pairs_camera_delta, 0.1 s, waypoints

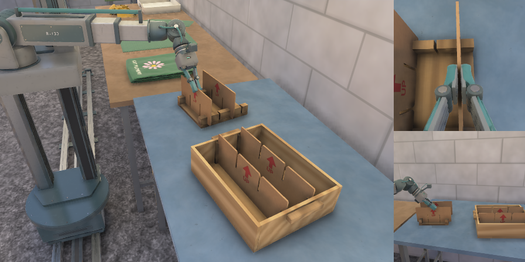R -3 -161 1124, 33 94 -7, -88 28 -39, 3. Camera 1484, 0 -82 -57

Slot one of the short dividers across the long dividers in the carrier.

position x=+0 y=-3 z=-2 rotation rx=+0.1 ry=-0.3 rz=+0.1 grip=-3
